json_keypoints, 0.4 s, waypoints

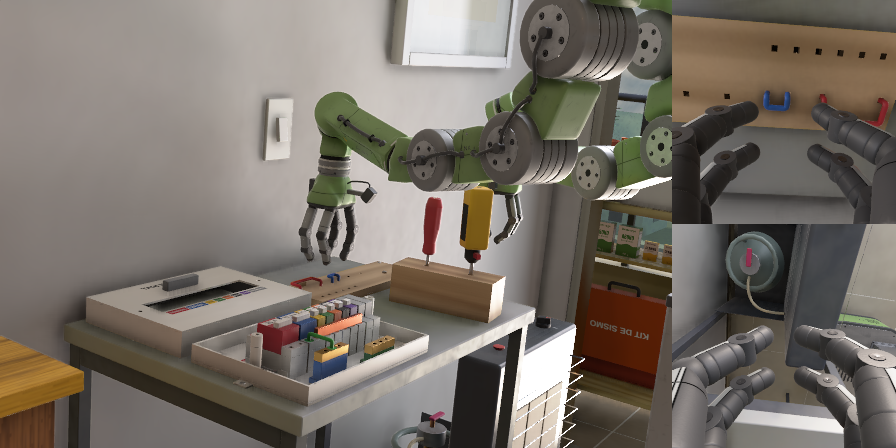R 439 -373 921, 0 0 -100, -98 -18 0, 14, tips 19 -15 146, 18 15 147, -18 15 147, -18 -16 147. L 585 13 908, -1 1 -100, -4 100 1, 39, tips 18 28 146, 18 -27 146, -18 -27 146, -18 28 147. Base. Camera -371 1343 1313, 57 -80 -21, -80 -59 8
{"right": {"points": [439.5, -373.0, 1040.5, 456.0, -370.2, 920.5, 422.2, -376.3, 920.6], "thumb": [18.9, -14.9, 146.1], "index": [18.4, 15.4, 146.5], "middle": [-18.4, 15.4, 146.9], "ring": [-18.4, -15.7, 146.9]}, "left": {"points": [585.9, 12.2, 1028.0, 584.0, 42.7, 908.3, 586.4, -15.9, 907.7], "thumb": [18.4, 27.6, 146.4], "index": [18.4, -27.0, 146.4], "middle": [-18.4, -27.0, 146.4], "ring": [-18.4, 27.5, 146.6]}, "base": [0.0, 0.0, 0.000]}

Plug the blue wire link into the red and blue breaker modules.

{"right": {"points": [439.4, -372.8, 1040.6, 455.8, -370.0, 920.5, 422.2, -376.1, 920.6], "thumb": [18.9, -14.9, 145.9], "index": [18.4, 14.8, 146.3], "middle": [-18.4, 15.9, 146.6], "ring": [-18.4, -15.5, 146.9]}, "left": {"points": [588.0, 6.0, 990.4, 588.6, 35.6, 870.5, 588.5, -22.9, 870.3], "thumb": [18.4, 27.7, 146.4], "index": [18.4, -26.6, 146.3], "middle": [-18.4, -26.6, 146.3], "ring": [-18.4, 27.6, 146.5]}, "base": [0.0, -0.1, 0.000]}
